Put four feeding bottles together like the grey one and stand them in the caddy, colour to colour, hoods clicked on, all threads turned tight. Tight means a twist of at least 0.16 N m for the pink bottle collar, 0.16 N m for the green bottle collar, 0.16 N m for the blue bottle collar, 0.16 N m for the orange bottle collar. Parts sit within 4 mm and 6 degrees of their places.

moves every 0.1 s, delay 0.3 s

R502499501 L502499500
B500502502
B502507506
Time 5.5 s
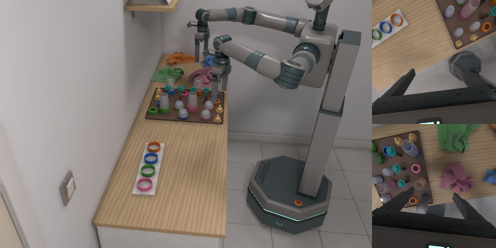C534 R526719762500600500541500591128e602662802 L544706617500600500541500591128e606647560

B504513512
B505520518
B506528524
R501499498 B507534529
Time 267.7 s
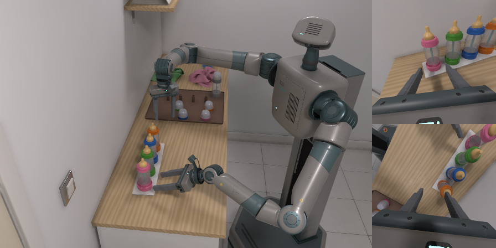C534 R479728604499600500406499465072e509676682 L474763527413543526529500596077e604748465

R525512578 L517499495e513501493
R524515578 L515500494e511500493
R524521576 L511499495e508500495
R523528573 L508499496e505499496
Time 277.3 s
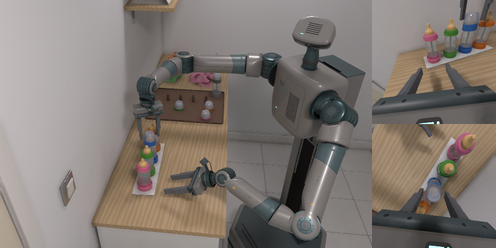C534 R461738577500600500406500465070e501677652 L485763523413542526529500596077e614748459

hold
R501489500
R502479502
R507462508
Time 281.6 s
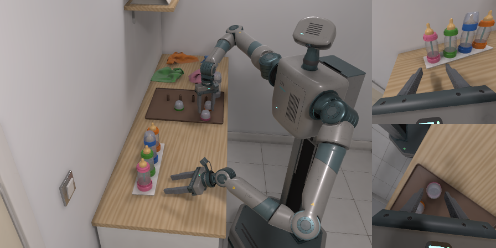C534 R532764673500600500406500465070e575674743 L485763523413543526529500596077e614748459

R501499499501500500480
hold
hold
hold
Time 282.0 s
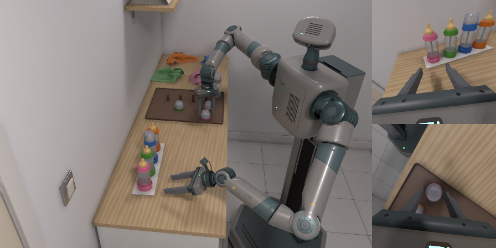C534 R532768673500600500406500465070e574674742 L485763523413542526529500596077e613748459

hold
hold
R501490499
R499480496
R491468481
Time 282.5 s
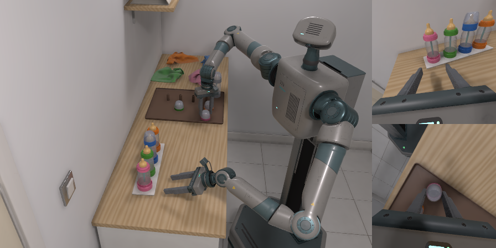C534 R532768673500600501406500465051e573675742 L485763523413543526529500596077e613748459

R483461464
R474461448
R469465439e428510465 Le499499500
R467470434
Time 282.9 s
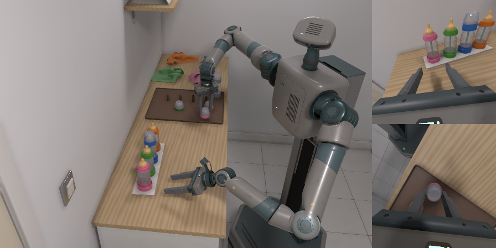C534 R530761670500600500406500465051e573674742 L485763523413542526529500596077e613748459

R466472432
R466474430
R466477430
R466478430
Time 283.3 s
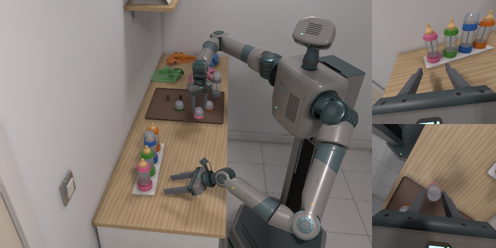C534 R519750649500600501406500465051e551678731 L485763523413543526529500596077e613748459

R465479431
R465479431
R465479431e457491432
R465479430499500501500e463489430
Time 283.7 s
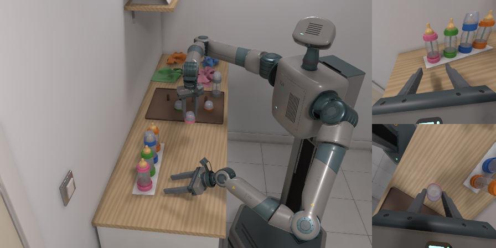C534 R507742626501600501406501465051e527678711 L485763523413543526529500596077e613748459

R466479430e468487430
R466479430
R465479431
R464479431
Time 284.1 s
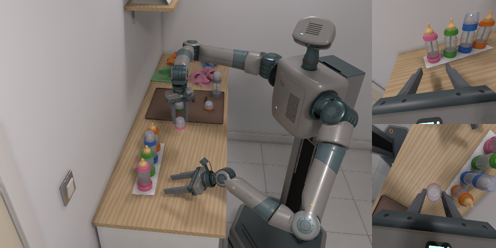C534 R495735602501600501406501465051e511676687 L485763523413542526529500596077e614748459

R464479432
R465480431
R465481431
R464483431
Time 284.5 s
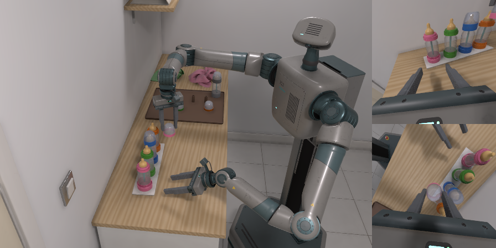C534 R482728577501600501406501465051e503671662 L485763523413542526529500596077e614748459

R464486433
R468491440
R472496448
R476501456
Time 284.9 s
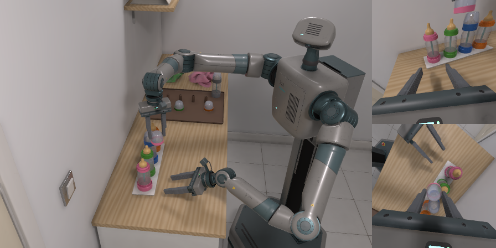C534 R470722553502600501406502465051e501667635 L485763523413542526529500596077e614748459

R481508468
R487513480
R493511492
hold
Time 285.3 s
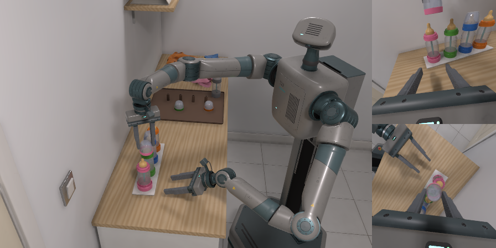C534 R461721534502600501406502465051e506664608 L485763523413542526529500596077e614748459

R499501502
hold
hold
hold
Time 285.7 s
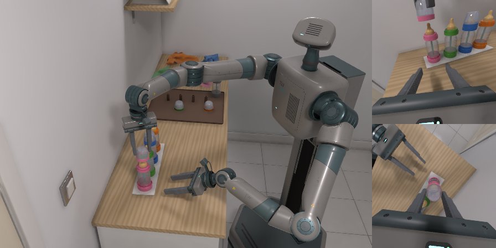C534 R458724530500600500406501465051e510666598 L485763523413542526529500596077e614748459

hold
hold
R502499504
hold
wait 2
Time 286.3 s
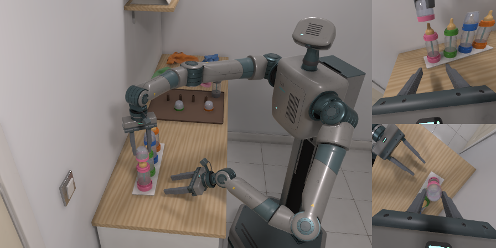C534 R458724530500600500406500465051e510666598 L485763523413542526529500596077e614748459

hold
R501506503
R501514504
R500525505
R500531504
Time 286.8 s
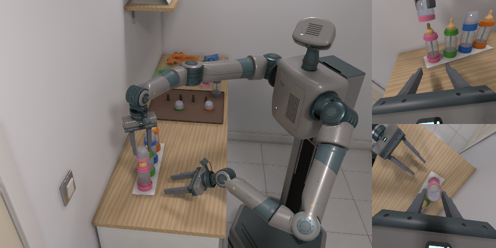C534 R458724531500600500406500465051e509666599 L485763523413542526529500596077e614748459

R501530503
R501524502
R502518501
R502516501
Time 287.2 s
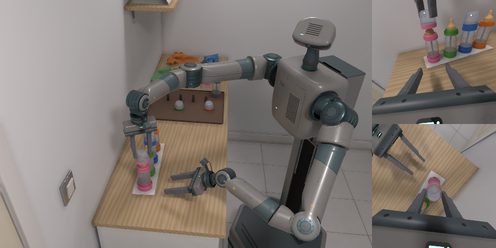C534 R458732532500600500406500465052e508670601 L485763523413542526529500596077e614748459

R502518502
R501521502
R501521502500500499506
hold
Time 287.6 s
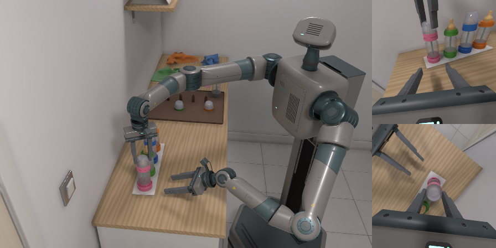C534 R458737532499600500406499465052e508673601 L486763523413542526529500596077e614748459

hold
hold
hold
hold
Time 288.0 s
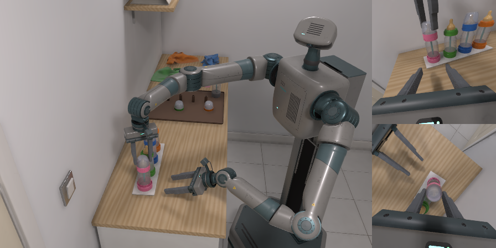C534 R458738532499600499406499465054e508674601 L486763523413542526529500596077e614748459

R501509503
R501502503501500499516
R501500502
hold
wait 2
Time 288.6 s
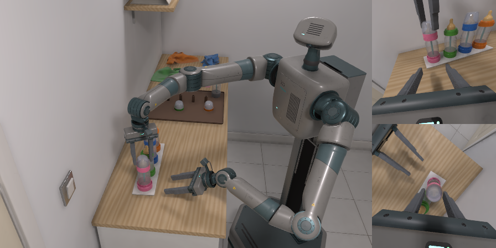C534 R458740532500600500406500465070e508675601 L485763523413542526529500596077e613748459

hold
hold
hold
hold
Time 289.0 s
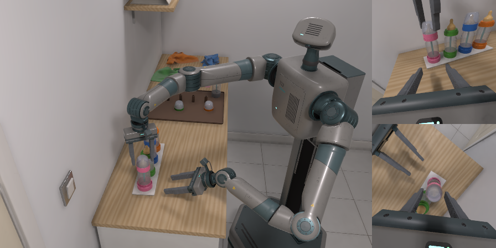C534 R458738532500600500406500465070e508674602 L485763523413542526529500596077e614748459

hold
R502489502
R502477503
R503459509
